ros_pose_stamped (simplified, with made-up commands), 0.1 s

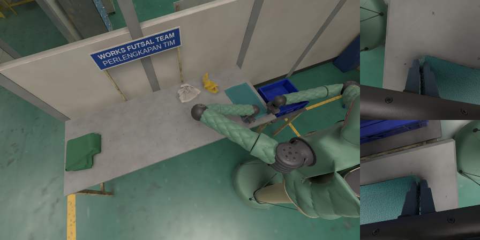R 512 -154 825, 3 0 -100, -100 -1 -3, 4. L 506 74 826, 3 0 -100, 100 1 3, 5. Base. Camera 35 746 2160, 47 -7 -88, -31 -95 -9
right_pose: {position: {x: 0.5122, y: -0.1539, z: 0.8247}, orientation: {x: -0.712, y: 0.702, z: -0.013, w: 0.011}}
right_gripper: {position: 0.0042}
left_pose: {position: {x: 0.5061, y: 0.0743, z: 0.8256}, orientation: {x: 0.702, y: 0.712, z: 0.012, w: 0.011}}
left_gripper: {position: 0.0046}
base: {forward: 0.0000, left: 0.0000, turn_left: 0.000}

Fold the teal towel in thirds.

right_pose: {position: {x: 0.5290, y: -0.1543, z: 0.8487}, orientation: {x: -0.712, y: 0.702, z: 0.011, w: -0.013}}
right_gripper: {position: 0.0000}
left_pose: {position: {x: 0.5226, y: 0.0746, z: 0.8489}, orientation: {x: 0.702, y: 0.712, z: -0.011, w: -0.013}}
left_gripper: {position: 0.0040}
